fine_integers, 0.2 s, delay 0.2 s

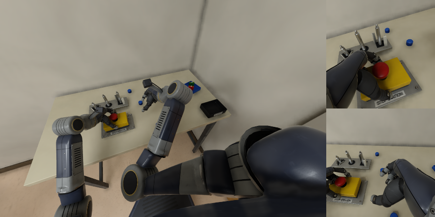R 488 -63 152, 12 59 -80, 98 -21 0, 36, tips 15 11 125, 15 82 125, 6 44 75, -10 40 66, -21 39 60. L 522 105 46, 0 -45 -89, -100 0 0, 78, tips 15 1 124, 24 -91 125, 6 -94 125, -9 -40 66, -21 -39 60. Base. Head -20 50. Camera 105 -26 561, 60 -22 -77, -34 -94 0
48811,-6285,15229,-20580,-16657,-6866,3639,1485,1142,12462,1518,8183,12540,578,4379,7472,-981,4006,6636,-2138,3905,5968,52228,10465,4610,19637,-19570,4680,7840,1509,87,12433,2387,-9073,12518,604,-9432,12529,-946,-4035,6641,-2102,-3873,5960,0,0,0,-3505,8709

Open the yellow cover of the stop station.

48819,-6280,15224,-20582,-16657,-6866,3612,1489,1130,12460,1521,8203,12541,579,4381,7483,-990,4001,6687,-2126,3903,6033,52197,10496,4963,19639,-19569,4678,5743,1569,-1774,12415,2307,-8181,12572,604,-8430,12487,-998,-4042,6493,-2092,-3920,5855,-20,-24,-1,-3503,8709
